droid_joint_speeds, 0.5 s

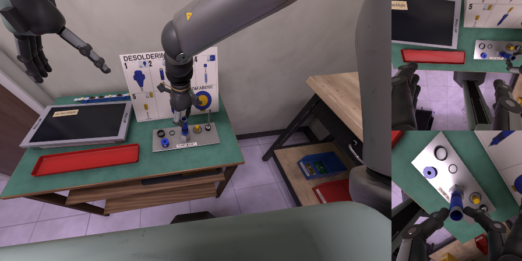R joints 133 1 -133 102 -42 34 -139, 500 -6 142, 0 0 -100, 85 -53 0, 24, tips 0 -22 145, 23 103 129, 0 20 147, -23 102 130. L joints 156 28 -137 96 -81 53 -132, 498 257 371, 0 0 -100, 0 -100 0, 126, tips 0 76 145, 23 -74 147, 0 -74 147, -23 -74 147. Torso joints 643. Camera 127 -7 580, 58 -7 -81, -11 -99 0

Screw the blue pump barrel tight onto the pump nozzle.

[-0.10, 0.07, 0.14, -0.02, -0.20, -0.06, 0.43, 0.96, 0.000, 0.029, -0.013, 0.000, -0.022, 0.018, 0.000, -0.043, -0.019, 0.000, -0.024, 0.020, 0.00, 0.00, 0.00, 0.00, 0.00, 0.00, 0.00, 0.00, 0.000, 0.000, 0.000, 0.000, 0.000, 0.000, 0.000, 0.000, 0.000, 0.000, 0.000, 0.000, 0.000]
